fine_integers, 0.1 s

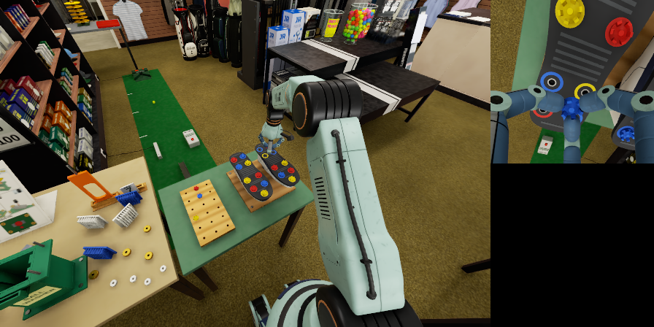R 588 -131 167, -1 1 -100, 0 100 1, 18, tips 0 -18 131, 15 8 132, -14 8 131. Base. Camera 45 183 773, 62 -22 -76, -34 -94 0
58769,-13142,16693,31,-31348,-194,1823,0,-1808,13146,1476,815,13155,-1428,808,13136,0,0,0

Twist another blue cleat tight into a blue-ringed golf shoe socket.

59313,-15329,16216,2010,-31284,-83,381,0,-1156,12767,509,297,12539,-525,268,12540,1,0,0
